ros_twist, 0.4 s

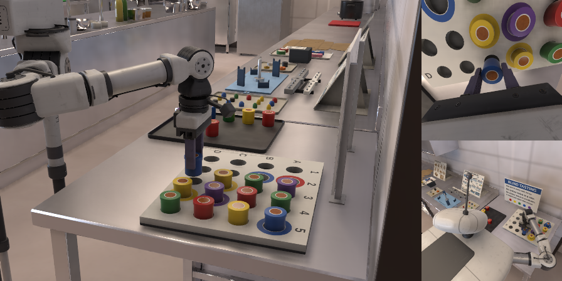R 670 -63 75, 0 1 -100, 2 -100 -1, 42. Base. Camera 1018 -999 487, -29 89 -34, 95 32 2

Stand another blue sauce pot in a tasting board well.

twist: {linear: {x: 0.000, y: 0.000, z: -0.061}, angular: {x: 0.00, y: 0.00, z: 0.00}}
gripper: {position: 0.032}
cmd_vel: {linear: {x: 0.000, y: 0.000}, angular: {z: 0.000}}
